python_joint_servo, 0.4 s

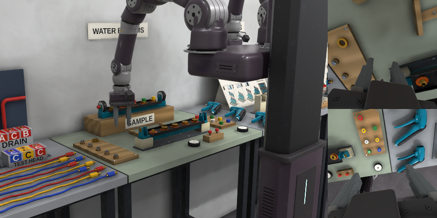R joints 28 32 10 115 0 24 -28, 377 -357 1076, 0 0 -100, 0 -100 0, 94. L joints 1 57 34 70 1 19 -31, 478 194 888, 1 0 -100, -50 -87 0, 38. Torso joints 881. Base. Camera -739 1107 1298, 71 -66 -23, -68 -73 0
right.servo_j([0.489, 0.560, 0.169, 2.000, 0.002, 0.412, -0.491])
right.gripper.move(0.094)
left.servo_j([0.015, 0.990, 0.593, 1.213, 0.011, 0.338, -0.544])
left.gripper.move(0.038)
torso.move(0.881)
base.move(0.000, 0.000, 0.000)

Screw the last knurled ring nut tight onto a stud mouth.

right.servo_j([0.489, 0.560, 0.169, 2.000, 0.001, 0.413, -0.490])
left.servo_j([0.173, 1.210, 0.432, 0.960, -0.012, 0.528, -0.212])
